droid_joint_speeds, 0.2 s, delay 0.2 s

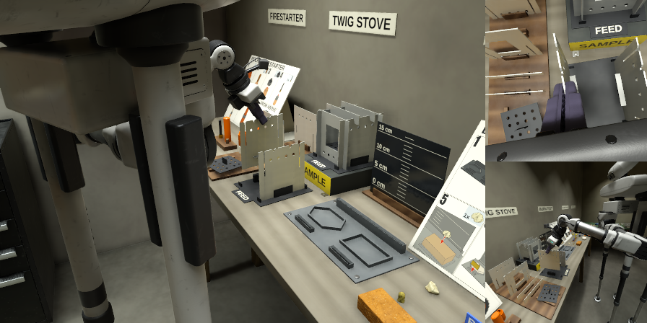R joints -91 85 73 120 92 76 -11, 696 186 192, 50 -17 -85, -32 -95 1, 2. Torso joints 655. Base. Camera -136 -484 520, 68 62 -39, 65 -75 -4

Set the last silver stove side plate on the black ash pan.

[-0.01, -0.03, 0.02, 0.00, -0.01, -0.01, 0.07, 1.00, 0.000, 0.000, 0.000, 0.00]
